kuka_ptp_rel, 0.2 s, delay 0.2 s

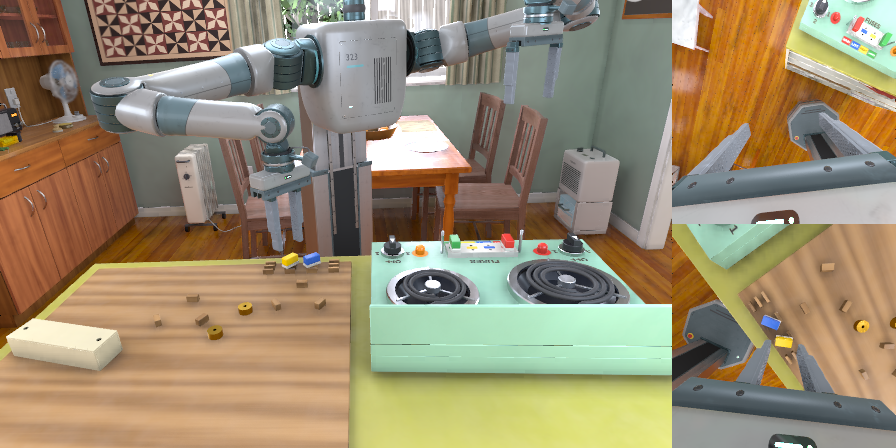R joints 66 78 -80 134 -103 83 38, 399 -391 83, 0 0 -100, 32 -95 0, 49. L joints 109 54 -86 125 -69 99 -107, 459 261 330, 0 0 -100, 0 -100 0, 128. Torso joints 776. Base. Camera 1249 -692 507, -82 41 -40, 47 88 -5

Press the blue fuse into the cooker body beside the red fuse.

R: PTP_REL {A1 0.00, A2 -0.12, A3 0.01, A4 0.03, A5 -0.02, A6 0.06, A7 0.14}
